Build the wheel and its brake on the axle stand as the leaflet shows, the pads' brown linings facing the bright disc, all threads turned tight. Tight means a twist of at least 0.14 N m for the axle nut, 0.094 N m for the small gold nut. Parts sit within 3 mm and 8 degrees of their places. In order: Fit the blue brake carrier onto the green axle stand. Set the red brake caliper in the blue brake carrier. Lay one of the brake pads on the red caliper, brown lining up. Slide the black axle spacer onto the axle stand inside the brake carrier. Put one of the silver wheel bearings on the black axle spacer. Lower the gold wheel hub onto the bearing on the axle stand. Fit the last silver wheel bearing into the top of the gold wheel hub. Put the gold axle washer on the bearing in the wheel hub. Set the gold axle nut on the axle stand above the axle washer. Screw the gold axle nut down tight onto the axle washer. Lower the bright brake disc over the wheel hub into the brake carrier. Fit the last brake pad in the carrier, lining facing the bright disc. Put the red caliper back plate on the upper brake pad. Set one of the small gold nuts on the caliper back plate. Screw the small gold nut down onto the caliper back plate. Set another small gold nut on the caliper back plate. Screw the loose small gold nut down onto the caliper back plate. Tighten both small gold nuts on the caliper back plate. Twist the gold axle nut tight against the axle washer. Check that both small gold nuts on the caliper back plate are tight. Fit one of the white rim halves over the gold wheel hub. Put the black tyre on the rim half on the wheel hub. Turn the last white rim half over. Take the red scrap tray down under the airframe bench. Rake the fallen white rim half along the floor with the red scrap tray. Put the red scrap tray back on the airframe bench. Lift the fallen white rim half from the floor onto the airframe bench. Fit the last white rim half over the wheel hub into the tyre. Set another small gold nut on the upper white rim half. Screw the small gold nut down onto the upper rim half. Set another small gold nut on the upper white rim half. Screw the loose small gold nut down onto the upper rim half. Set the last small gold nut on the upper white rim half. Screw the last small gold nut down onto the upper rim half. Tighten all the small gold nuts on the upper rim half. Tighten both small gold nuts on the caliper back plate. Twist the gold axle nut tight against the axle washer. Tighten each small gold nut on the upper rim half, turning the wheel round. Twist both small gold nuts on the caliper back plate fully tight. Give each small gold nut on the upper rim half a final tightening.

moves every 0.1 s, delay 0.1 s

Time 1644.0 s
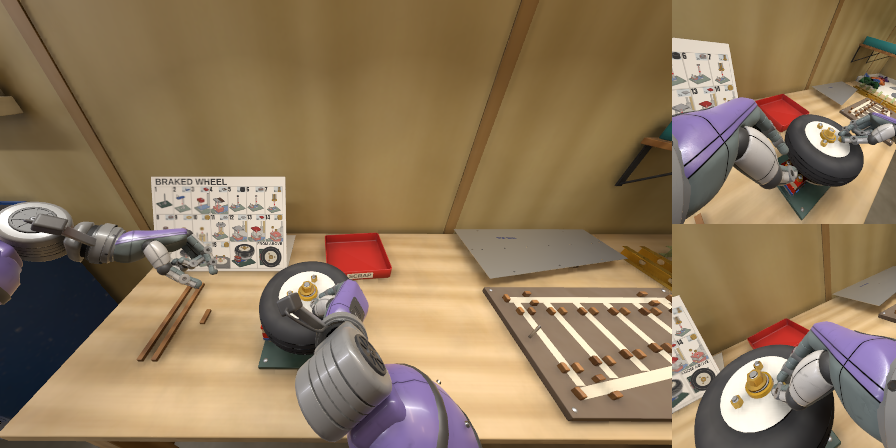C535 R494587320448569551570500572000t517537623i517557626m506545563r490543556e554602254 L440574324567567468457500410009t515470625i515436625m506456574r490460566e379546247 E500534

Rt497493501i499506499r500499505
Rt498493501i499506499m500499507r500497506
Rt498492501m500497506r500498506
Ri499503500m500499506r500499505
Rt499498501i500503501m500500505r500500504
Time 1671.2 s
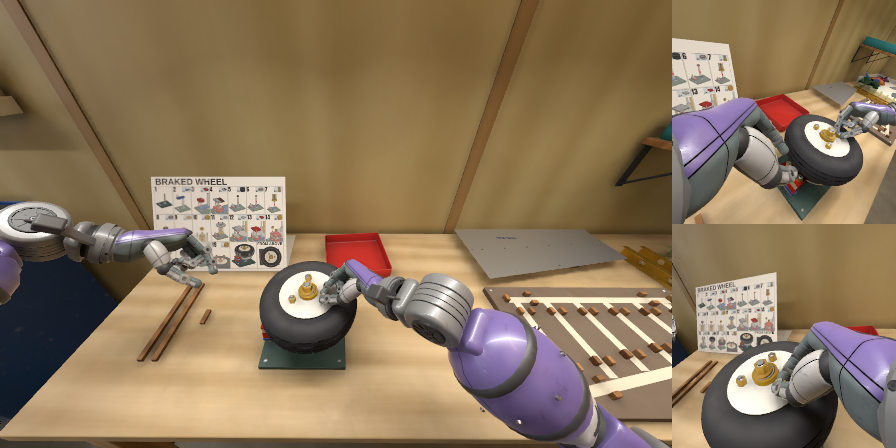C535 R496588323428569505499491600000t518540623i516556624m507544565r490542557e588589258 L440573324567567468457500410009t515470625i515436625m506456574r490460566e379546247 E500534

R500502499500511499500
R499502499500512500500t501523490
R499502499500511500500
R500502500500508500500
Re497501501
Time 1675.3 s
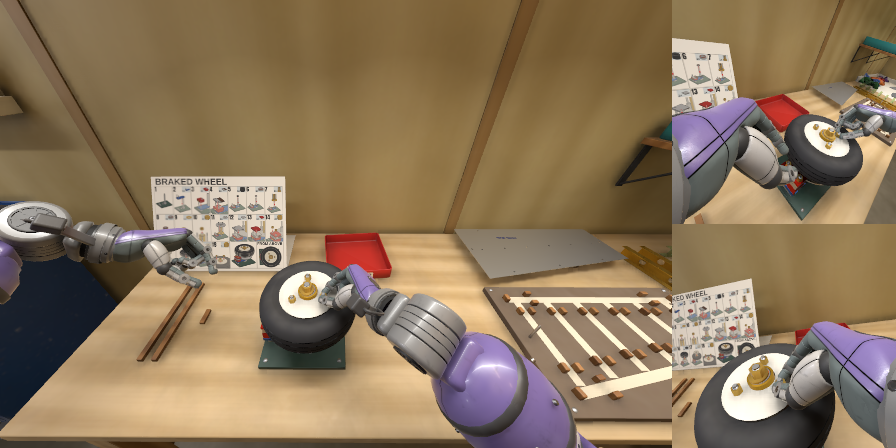C535 R496588323430569520519491598000t518540622i516557623m506545564r490543556e581595254 L440573324567567468457500410009t515470625i515436625m506456574r490460566e379546247 E500534

R499502500500507500500t501521491i504481491m500500499
R499502500500508500500i502480491
R499502500500510500500
R501505500499511499500t507521491i503482492
R501506500499512499500
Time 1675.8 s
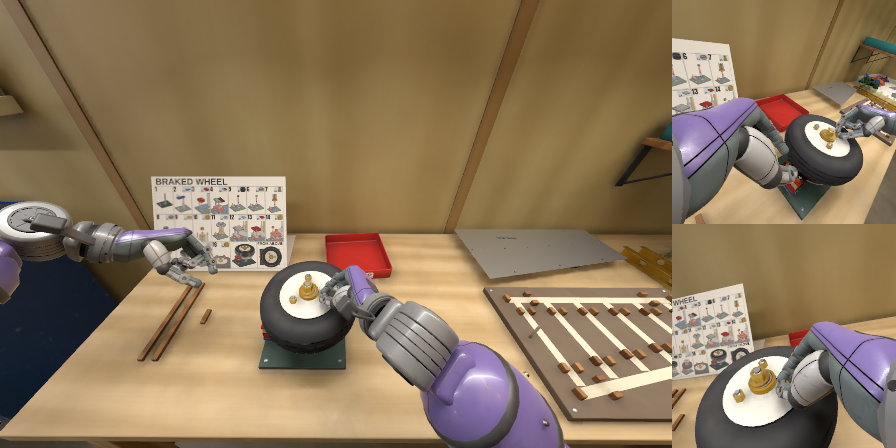C535 R496587323433568528530490595000t512541622i516555623m507545563r490543556e576598253 L440573324567567468457500410009t515470625i515436625m506456574r490460566e380546247 E500534

R501506500499512499500t509521490
R500506499498513499500
R500506500498514499500
R500506500499514499500t510522490r500500499e479505497
R500506500499514499500e481504497
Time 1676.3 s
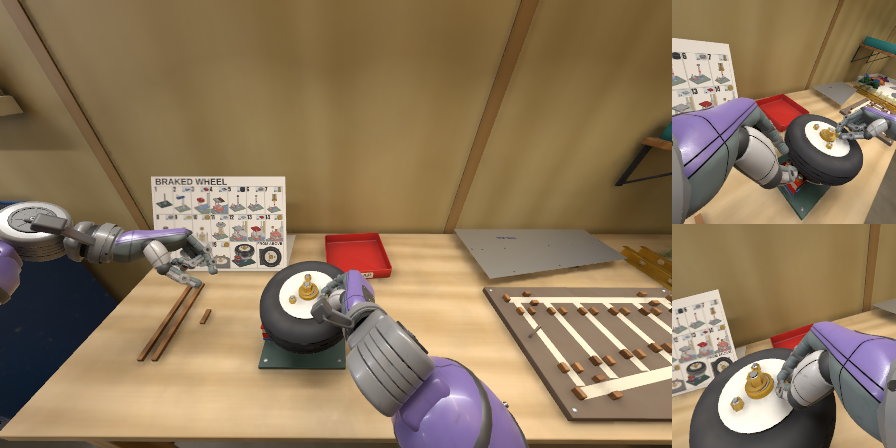C535 R496587323440569542550491586000t512540622i517556624m507545563r490543556e565602251 L440573324567567468457500410009t515470625i515436625m506456574r490460566e380546247 E500534

R500506500499509500500e487503498
R500506501499504500500e494502498
Rt498517492
hold
Rt496511495
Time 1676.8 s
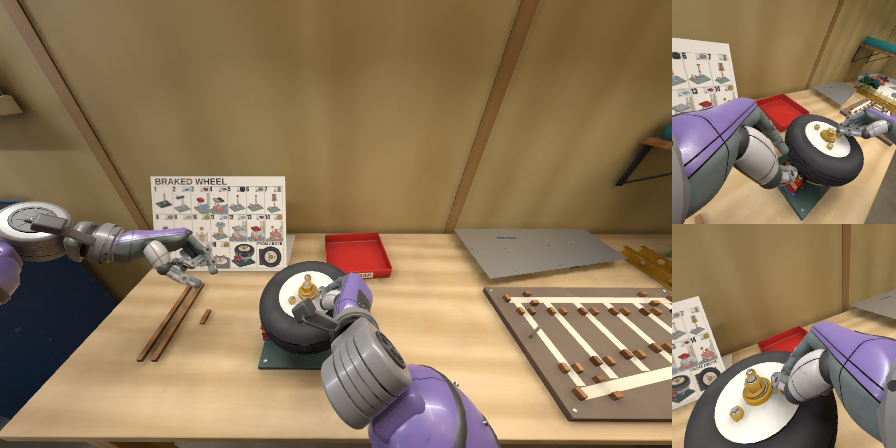C535 R496587323446568549560491579000t524549619i517552622m507545563r490543555e560603251 L440573324567567468457500410009t515470625i515436625m506456574r490460566e379546247 E500534

R500503499t494504498i501492496m500500502r500499503
R500501499t491490503i499504501m500499507r500497506
Rt490481505i498512503m500500507r500499507
Rt491482505i498512503m500499508r500498507
Rt493486503i498512503r500499505
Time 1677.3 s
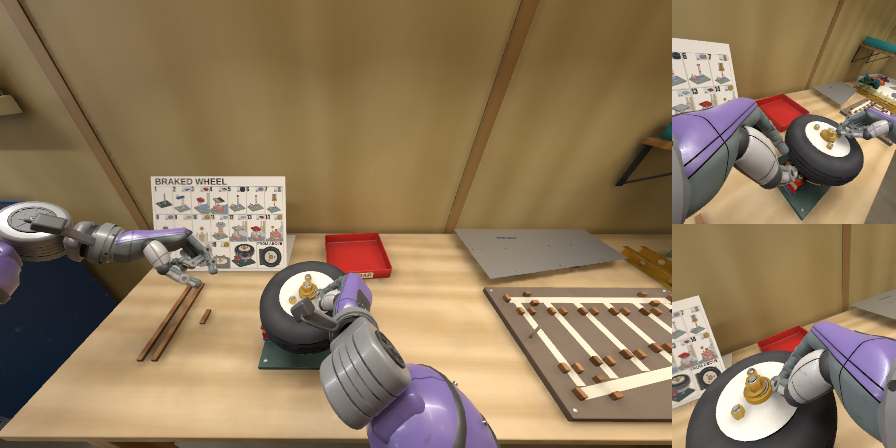C535 R496587323446569549560491579000t520540622i517555623m507544568r490541561e559603251 L440573324567567468457500410009t515470625i515436625m506456574r490460566e379546247 E500534

Rt498494501i499508501m500499503
Ri500502500m500500502
Rt498496500i500499499
Rt497496500i500498500
Rt497496500
R500501501500499499500
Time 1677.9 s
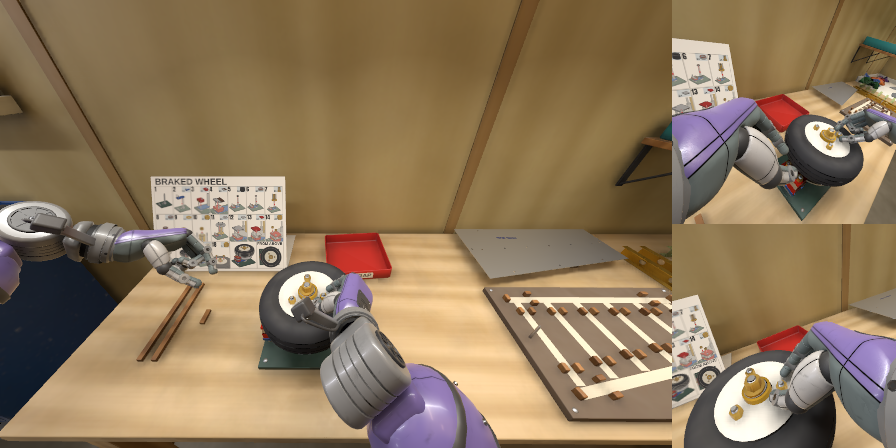C535 R496587323446569549560491579010t516529624i515566625m507543574r490540566e559603251 L440573324567567468457500410009t515470625i515436625m506456574r490460566e379546247 E500534

R500500501500494499500t496496501
R501500502500488500500
R502500502499484500500
R502500502499481500500
R501500502500481500500e534488506
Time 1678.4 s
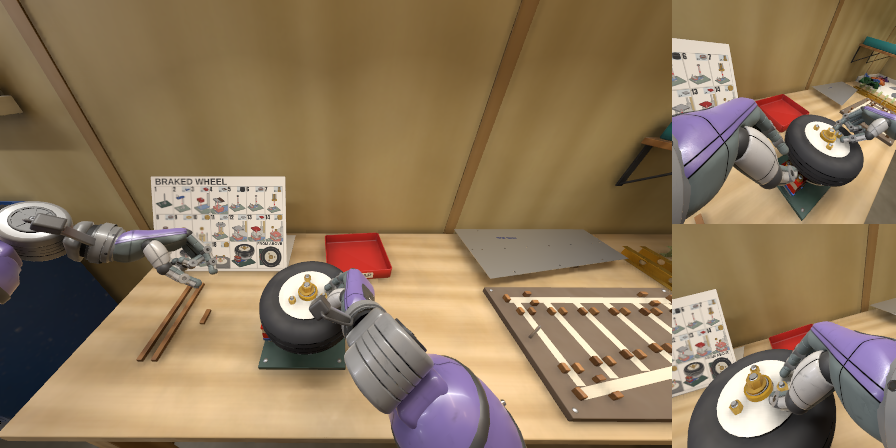C535 R496587323439569538546492589012t516527625i515565626m507543574r490540566e565602252 L440573324567567468457500410009t515470625i515436625m506456574r490460566e379546247 E500534

R501500502501481500500t496498500
R502501502500481500500
R502501502500483500500t496499500
R502500501500489500500
hold
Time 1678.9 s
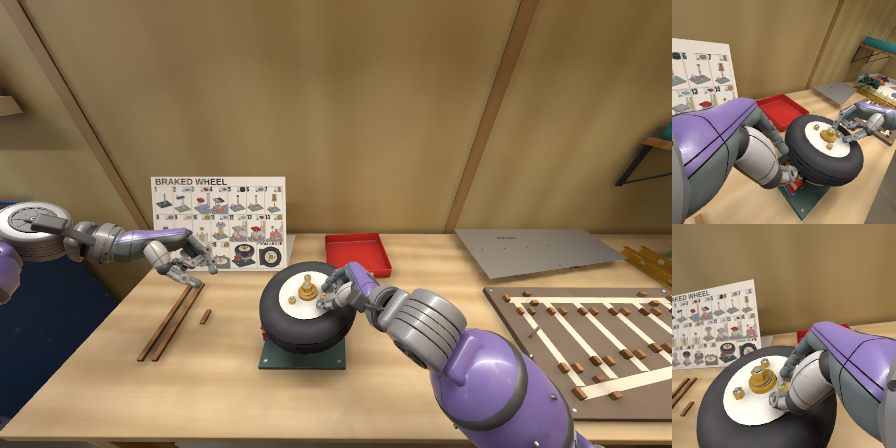C535 R496587323430569518516491598013t515527625i515565626m507543574r490540566e580595255 L440574324567567468457500410009t515470625i515436625m506456574r490460566e379546247 E500534

Rt496500500
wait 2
R500503501t497500499
R501505501t498500499
R501506501
R500506501
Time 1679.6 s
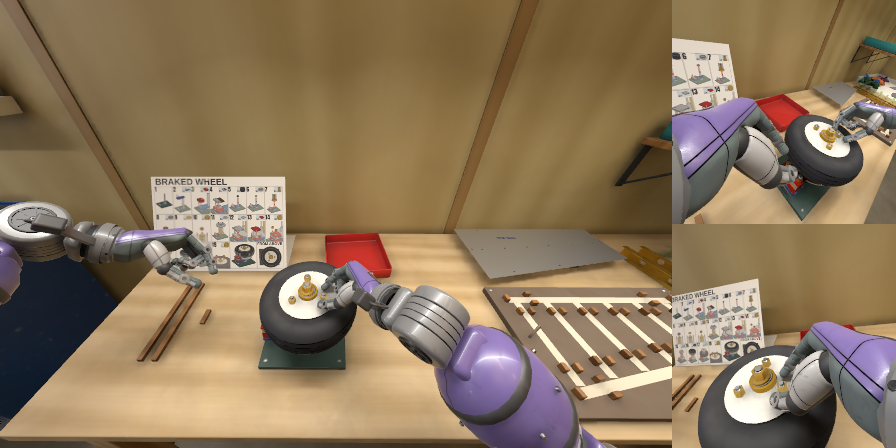C535 R496587323429569516514491599012t515527624i515565626m507543574r490540566e582594255 L440573324567567468457500410009t515470625i515436625m506456574r490460566e379546247 E500534

R500506502t495501500
hold
Rt493500500
R499504501
Rt492500500
R499505501t491500500
hold
Rt491500500
Rt490499500
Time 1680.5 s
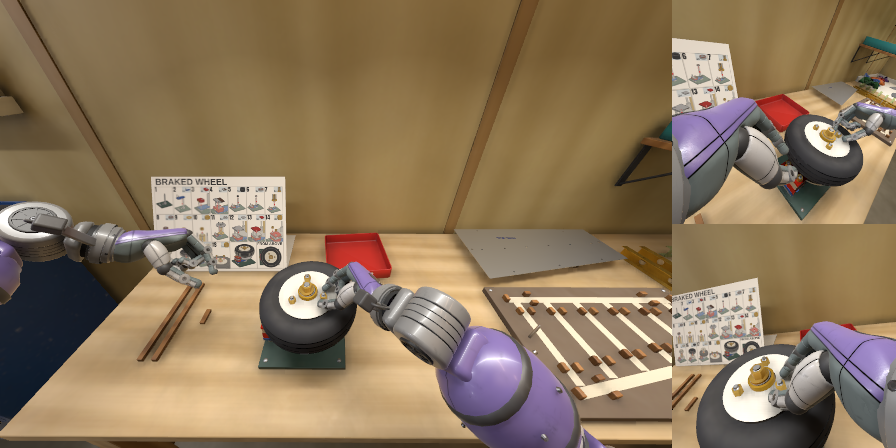C535 R496587323429569516514491599010t517529624i515565626m507543574r490540566e583594255 L440573324567567468457500410009t515470625i515436625m506456574r490460566e379546247 E500534

hold
Rt489499500
Rt493502500i500496500
Rt497505500i501494500
Rt498506500i501494500
Rt497506500i501494500
Rt496505500i500498500
Rt495502499i500497499
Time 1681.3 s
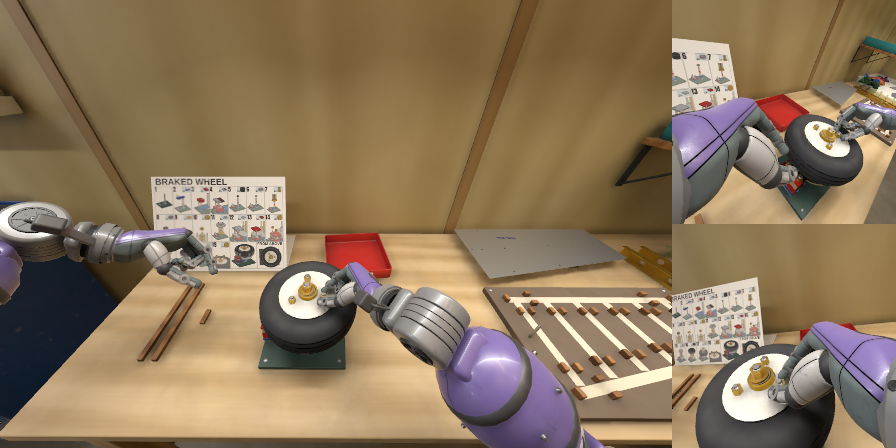C535 R497588323429569516514491599003t520534625i516560626m507543575r490540566e583594255 L440573324567567468457500410009t515470625i515436625m506456574r490460566e379546247 E500534

Rt496507497i501492497m500500499r500500499
Rt496512495i502486495m500500497r500500497
Rt497515494i503484494
Rt497515495m500500497r500500497
Rm500500497r500500497
Rm500500497
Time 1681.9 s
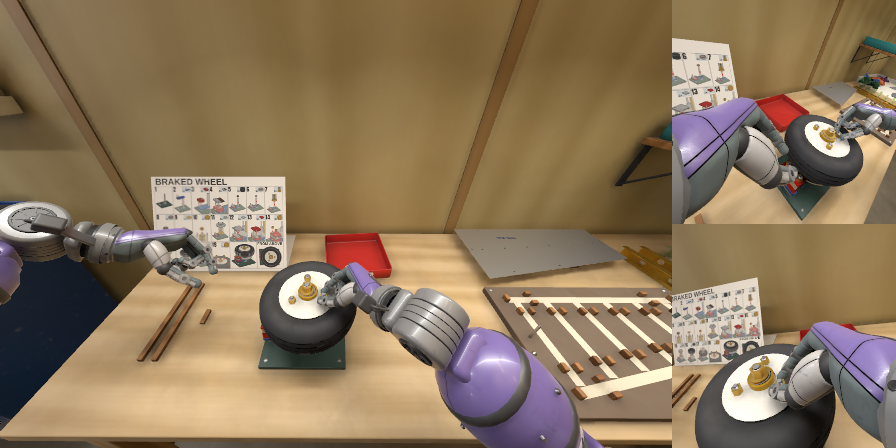C535 R496588324429569516514491599000t520535624i517558626m507544571r490540562e582594255 L440573324567567468457500410009t515470625i515436625m506456574r490460566e379546247 E500534

Rm500500497r500501497
Rt497517494i502482493m500500497r500501497
R500503500500503499500t498525490i503475488m500500497
R500503500500505499500t499526489i504474487m500500497r500501498
R499502499500508500500i503477489m500500497r500501498
R499502499500509500500i503477489m500501498
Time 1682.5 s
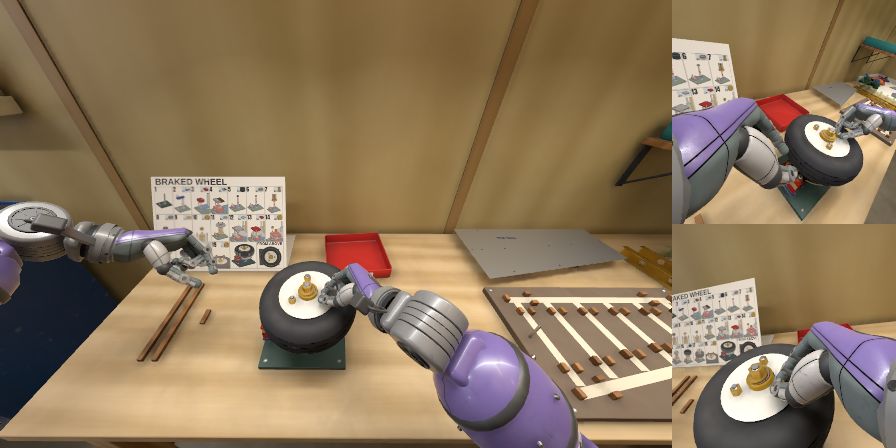C535 R497588323430569519517491598000t519539623i518555625m507544566r490541558e581595254 L440573324567567468457500410009t515470625i515436625m506456574r490460566e379546247 E500534

R499502499500511500500m500501498r500501499
R499502499500512500500
R499502499500513500500e479509496
R498502499499514500500
R498503499499515499500
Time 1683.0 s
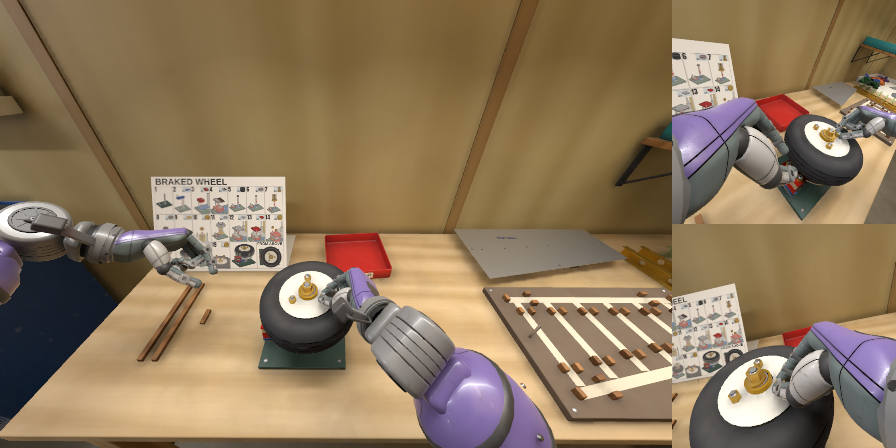C535 R496588323435569532536491593000t517540623i517555625m507545563r490543556e573600251 L440573324567567468457500410009t515470625i515436625m506456574r490460566e379546247 E500534

R498503499500515499500
R499503500500510500500i504475488
hold
hold
hold
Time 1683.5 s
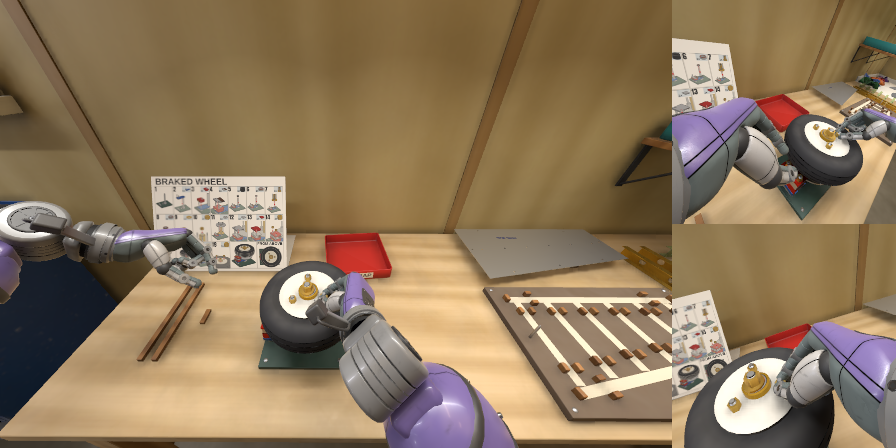C535 R496588323442569543552491585000t516541623i517555625m507545563r490543556e563603250 L440573324567567468457500410009t515470625i515436625m506456574r490460566e379546247 E500534

hold
R500501501t501511496i502487495
R500500501t500501500i500499500
Rt500499500i500501500
Rt500499500i500501500
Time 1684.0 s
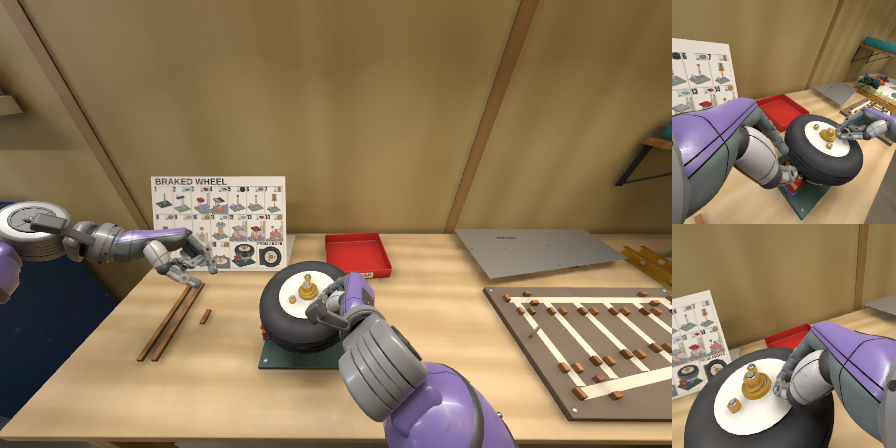C535 R496588323442569543553491585000t515540623i517556626m507545563r490543556e563603250 L440573324567567468457500410009t515470625i515436625m506456574r490460566e379546247 E500534

Rt500498499i500502499
Rt500498500i500502500
Rt500492500i499507499m500499504r500499504
Rt499490501i498508499r500498506
Rt499489502m499499508r500498507
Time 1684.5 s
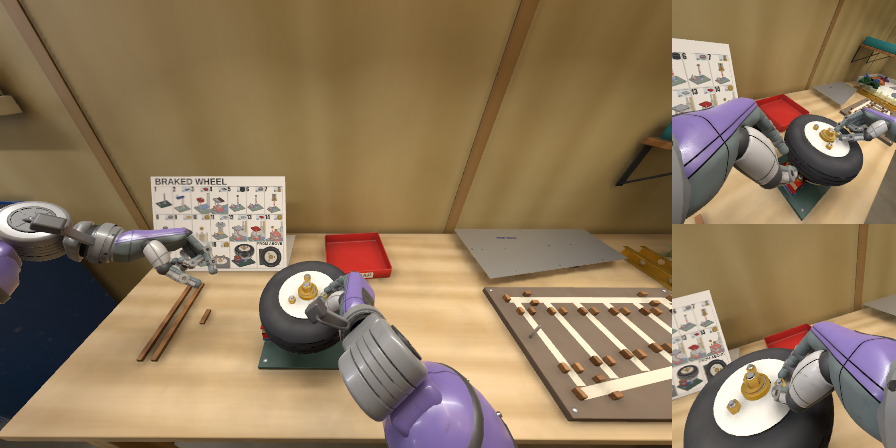C535 R496588323442569543553491585004t516534623i516562625m507544565r490542558e563603250 L440573324567567468457500410009t515470625i515436625m506456574r490460566e379546247 E500534

Rt498490502i500502501r500499505
Rt497491502i500499501m500501504r500500504
R499500500500497499500t496492501m500500502
R499499501500494499500t495492501m500500502
R500499502500489500500m500500502e518493506
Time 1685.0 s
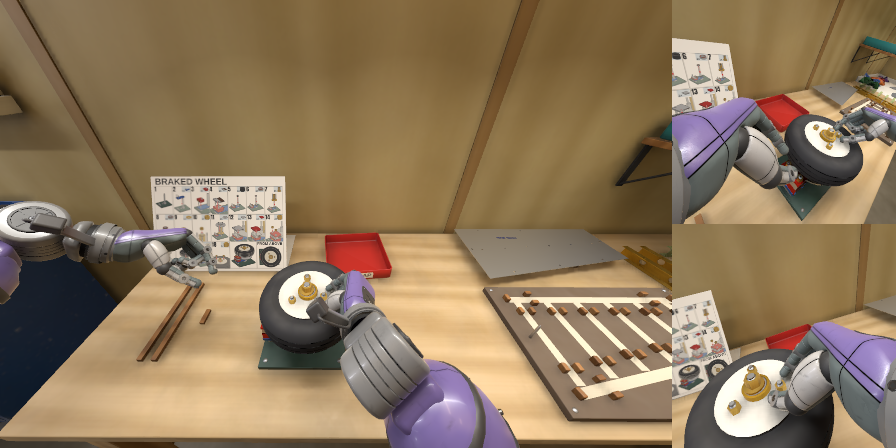C535 R496587323441569542551491586013t518527624i515566626m506543572r490541566e563603250 L440573324567567468457500410009t515470625i515436625m506456574r490460566e379546247 E500534

R500500502500486500500t495495501m500500502
R501500501500486500500t495496501
R501500501500487500500t495498501
R500500501500492500500t494499500
Rt495500500
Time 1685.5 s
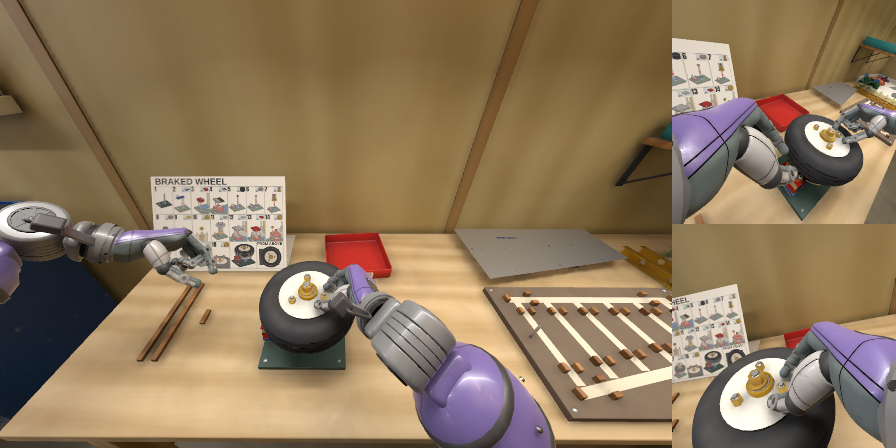C535 R496586324433569528531491595016t516523625i515566626m506543574r490541566e573599253 L440573324567567468457500410009t515470625i515436625m506456574r490460566e379546247 E500534

R500501500500499500500t495501499
Rt495502499
Rt495502499
Rt496502499
R501503500t496503499
R501505500
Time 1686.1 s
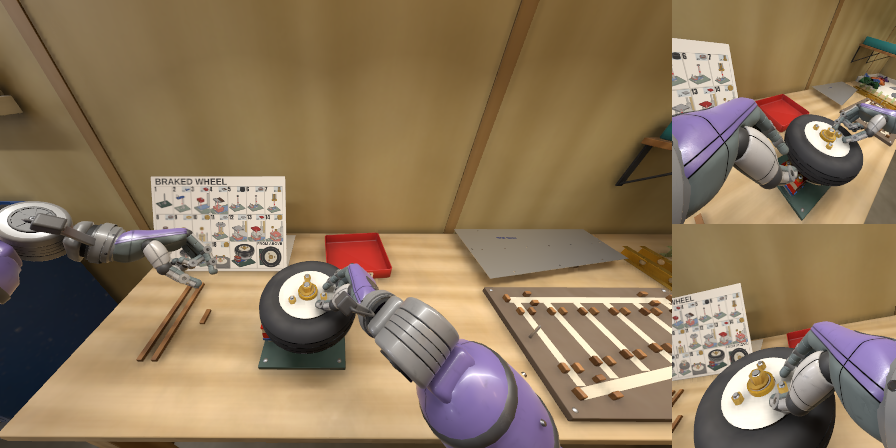C535 R496586323433569527530492595014t514526624i515566626m506543574r490541566e574598253 L440573324567567468457500410009t515470625i515436625m506456574r490460566e379546247 E500534

R501507501
R501507501t496502500
R501507502t495502500
R500506502t493502500
hold
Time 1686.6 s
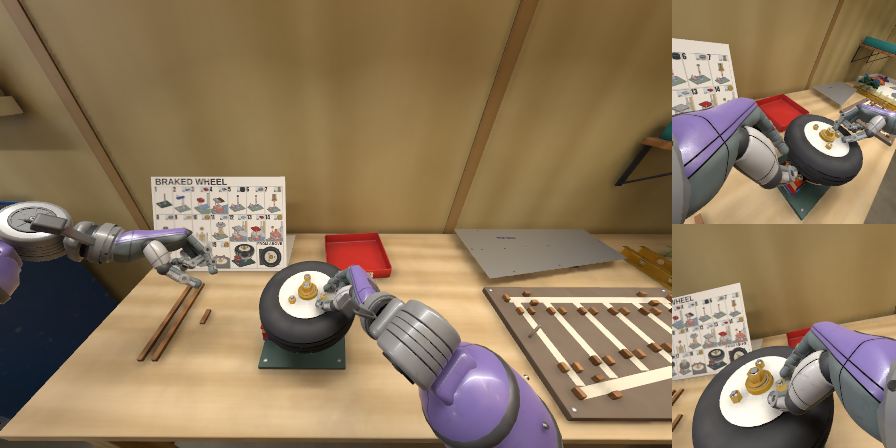C535 R497587323432568527529492595012t518527625i515566626m506543574r490541566e575599252 L440573324567567468457500410009t515470625i515436625m506456574r490460566e379546247 E500534

Rt492502499
Rt491502499
hold
Rt490502499
hold
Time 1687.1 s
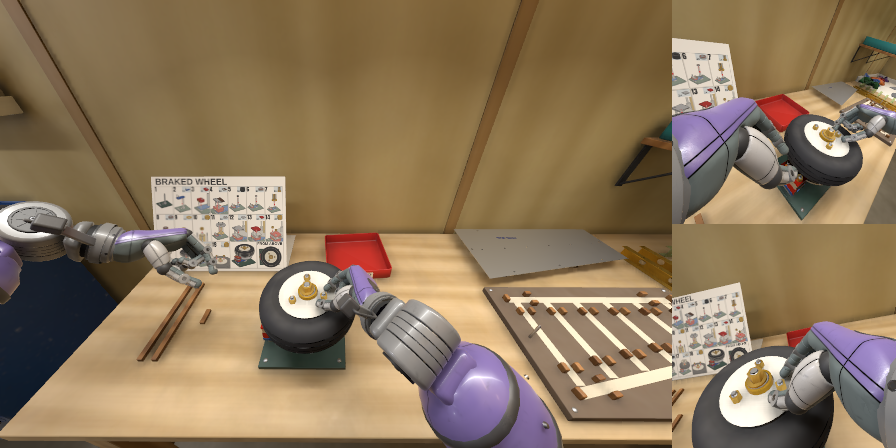C535 R497587323432568527529492595011t517528624i515565625m506543574r490541566e575599252 L440573324567567468457500410009t515470625i515436625m506456574r490460566e379546247 E500534

Rt489501499
hold
hold
Rt489500499
Rt489500499
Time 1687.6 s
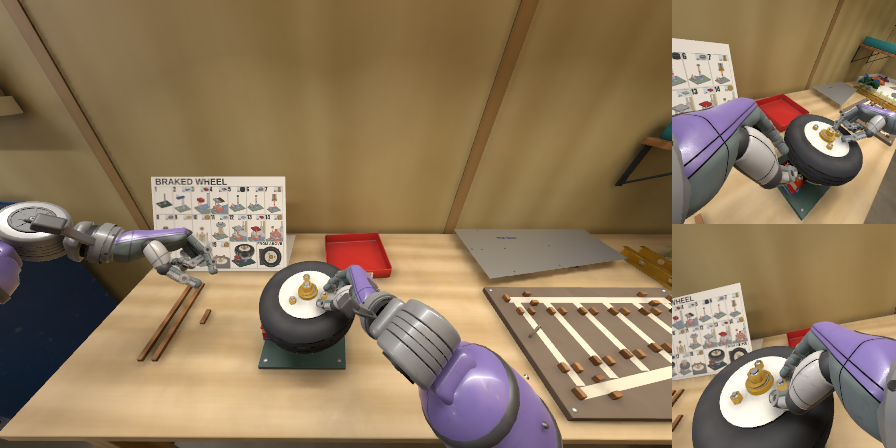C535 R496587323432568527529492595010t516529624i515565625m506543574r490541566e575599252 L440573324567567468457500410009t515470625i515436625m506456574r490460566e379546247 E500534

Rt488500499
hold
hold
R500507501t488499500
hold
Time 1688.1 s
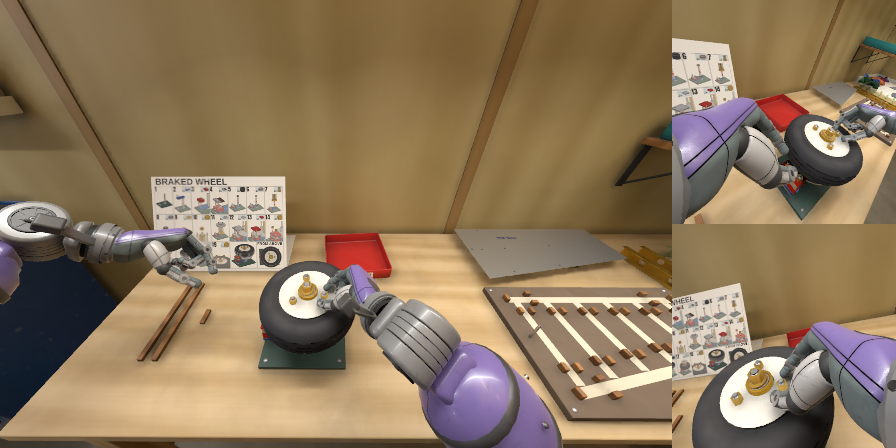C535 R496587323432568527529492595010t515529624i515565625m506543574r490541566e575599252 L440573324567567468457500410009t515470625i515436625m506456574r490460566e379546247 E500534

Rt493500500i500497500
Rt498504500i501495500
Rt499504500i501494500
Rt498504500i500499500
Rt497504500
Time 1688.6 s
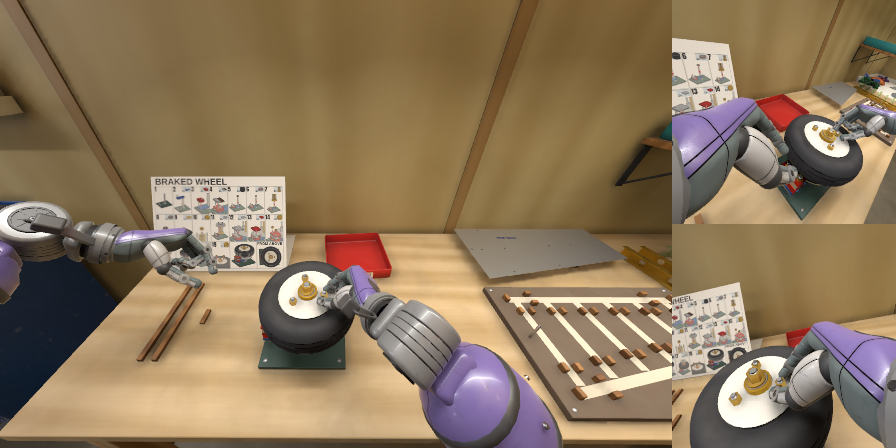C535 R497587323432569527530492595005t519533624i516563626m506543574r490541566e575599252 L440573324567567468457500410009t515470625i515436625m506456574r490460566e379546247 E500534

Rt496504500
Rt496504500
Rt496504500
Rt496505500
Rt496503499i500494499
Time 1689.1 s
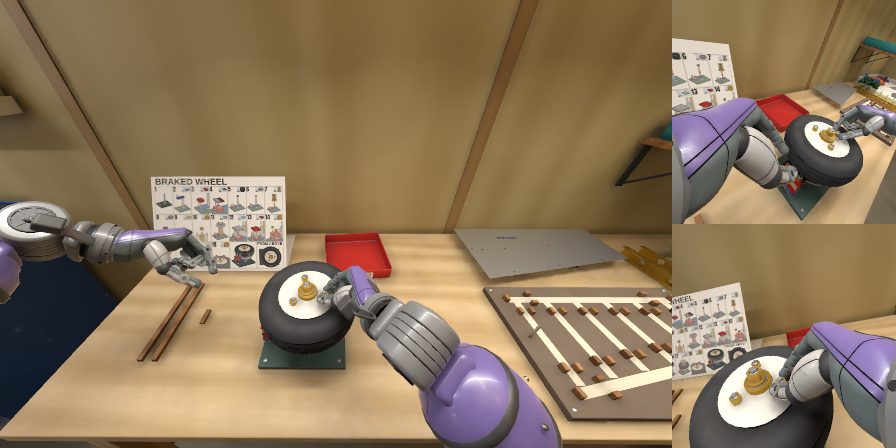C535 R497588323433569527529491595001t519538625i515564626m506543574r490541566e575599252 L440573324567567468457500410009t515470625i515436625m506456574r490460566e379546247 E500534

Rt496507497i501488497m500500498r500500498
Rt497512494i502483494m500500497r500500497
Rt498513494i503483494m500500497
Rt498514495m500500497r500500497
Rm500500497r500500497
Rm500500497
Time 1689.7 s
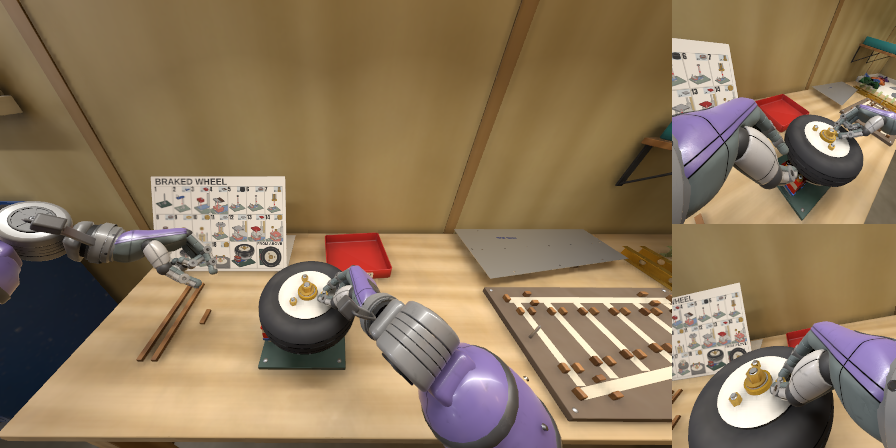C535 R497588324433569528529491595000t519539624i516561625m506543571r490541562e575599252 L440573324567567468457500410009t515470625i515436625m506456574r490460566e379546247 E500534

Rm500500497r500501497
hold
Rt497516494i502482494m500500497r500501497
R500504500499502499500t499524489i504474489m500500497r500501498
R499504500499504499500t500526488i505471488r500501498
R499504500499506499500m500501498
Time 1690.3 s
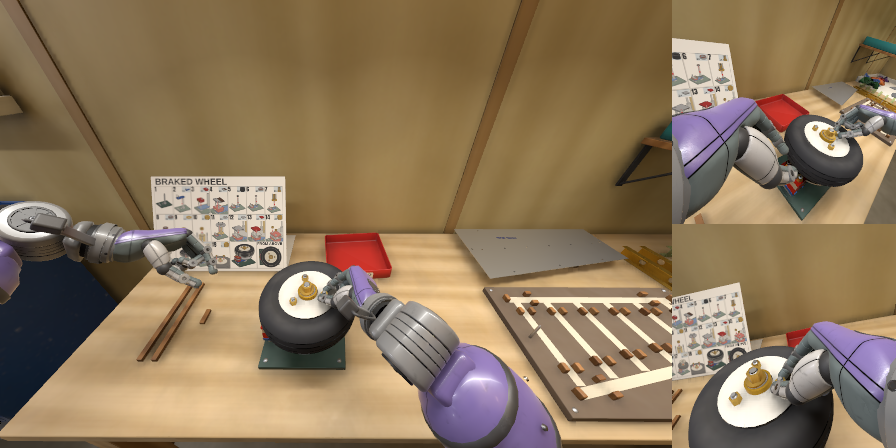C535 R497588324433569528530491595000t519541624i516560625m507544565r490542557e575599252 L440573324567567468457500410009t515470625i515436625m506456574r490460566e379546247 E500534

R499504500499507500500t501525488i505473488
R499504499500509500500t501523489m500501499
R499504499500510500500i505476488e485505496
R498503499499511500500e483505498
R498503500499512499500
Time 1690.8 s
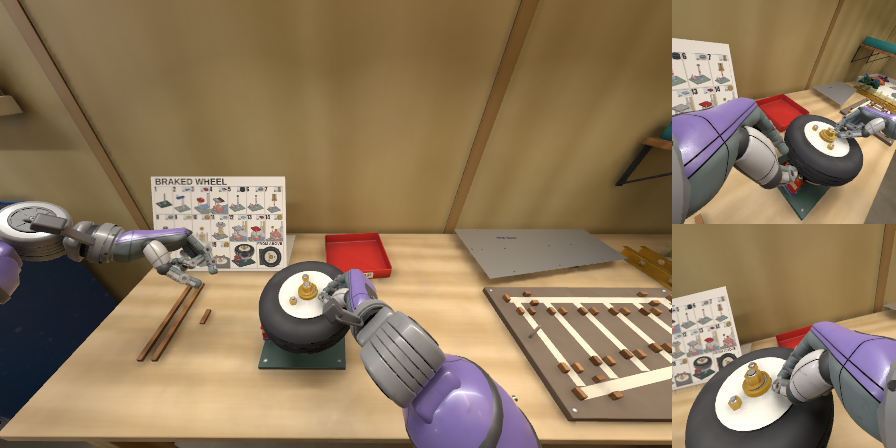C535 R496588323437569537543491590000t518543623i516558625m507545563r490543556e569601250 L440573324567567468457500410009t515470625i515436625m506456574r490460566e379546247 E500534

R498504499499512499500
R499504499499513500500e484502501
R499504500499514500500t504522490e488499507
R499504501500513499500e486499507
R499504501500509499500e488501503
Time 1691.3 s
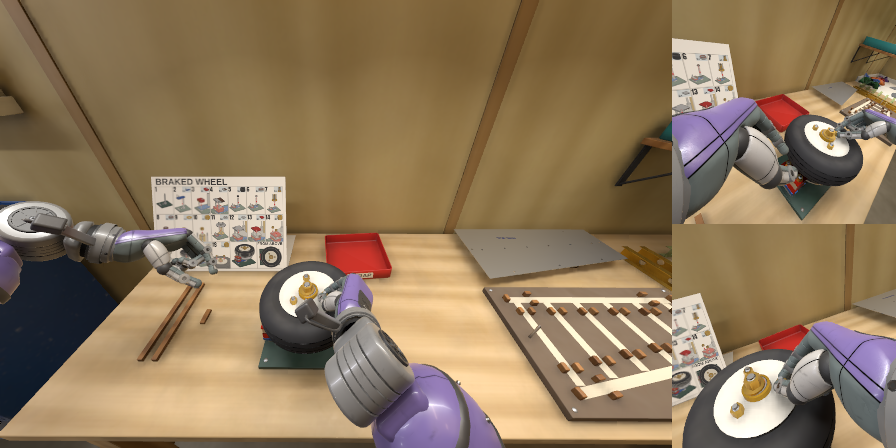C535 R496588323446569549561491579000t517543623i516560625m507545563r490543556e560603251 L440573324567567468457500410009t515470625i515436625m506456574r490460566e379546247 E500534

Re493501500
R500504502499502500500
hold
Rt504518492i504477490
R500502502t501507497i501491497
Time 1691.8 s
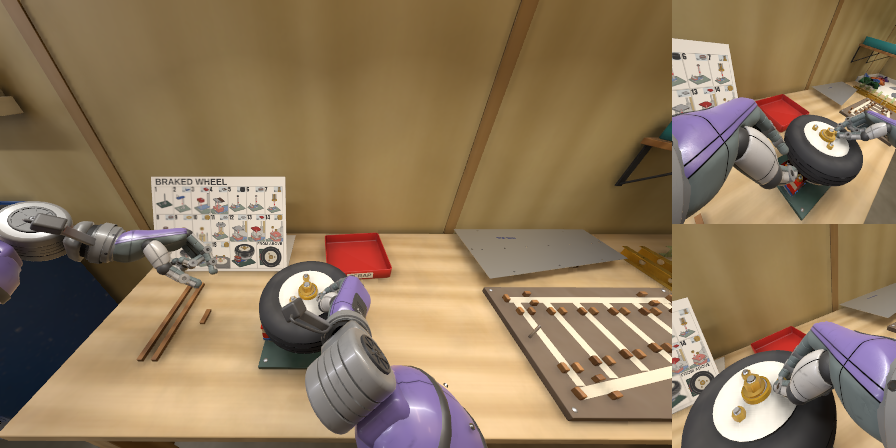C535 R496588323450569553566491574000t517543623i515562626m507545563r490543556e557603252 L440573324567567468457500410009t515470625i515436625m506456574r490460566e379546247 E500534

R500500502t500499500i500502500
Rt499498500i499503500
Ri500503500
R500500501t499495500i499504500m500500501r500500501
Rt499490501i500505501m500500502r500499502
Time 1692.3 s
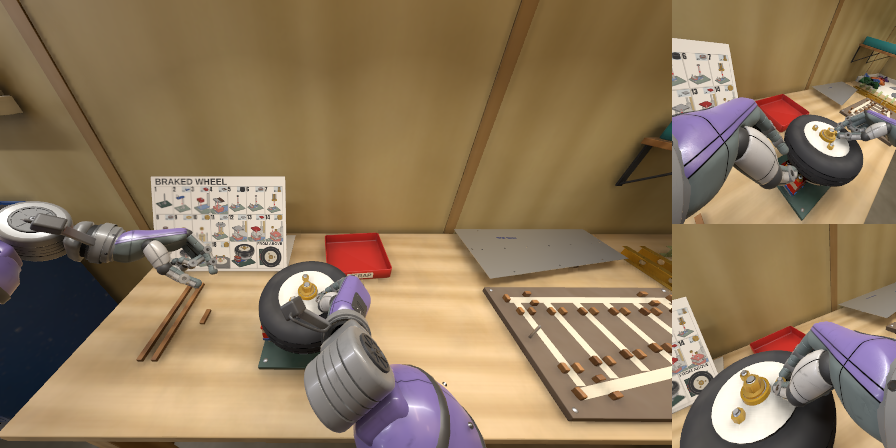C535 R496587323451569553567491574000t517541623i515563625m507545563r490543556e556603252 L440573324567567468457500410009t515470625i515436625m506456574r490460566e379546247 E500534

R500500501t499488501i500502500m500500504r500499505
Rt498487501m500500505r500498506
Rt497489501i500498500m500499507r500499506
Rt497491501i500499500r500499505
Rt496493501m500499504
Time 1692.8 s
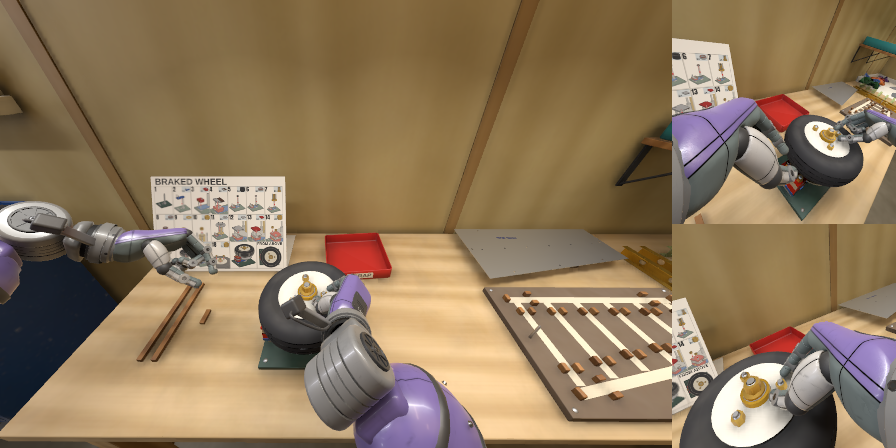C535 R496587323451569553567491574011t517529623i515566625m507544569r490541563e556603252 L440573324567567468457500410009t515470625i515436625m506456574r490460566e379546247 E500534

Rm499500502
Rt495495501m499500502
R500502501500497499500
R501501502500493499500t495496501m500500501
R502501504500490500500
